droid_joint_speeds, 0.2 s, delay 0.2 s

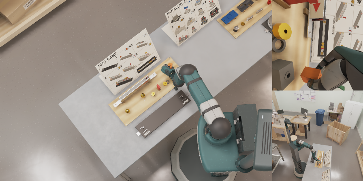R joints 69 90 82 -47 -58, 254 -566 56, -31 -63 -72, 90 -44 0, 12, tips 15 28 124, 15 65 125, 6 44 68. Torso joints 975. Base. Camera 360 371 2363, 6 -32 -95, -100 5 -8

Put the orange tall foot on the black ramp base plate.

[-0.33, -0.23, 0.67, -0.45, 0.01, 1.00, 0.000, 0.000, 0.000, 0.000, 0.000, 0.000, 0.000, 0.000, -0.009, 0.000, 0.000, 0.000, 0.00]
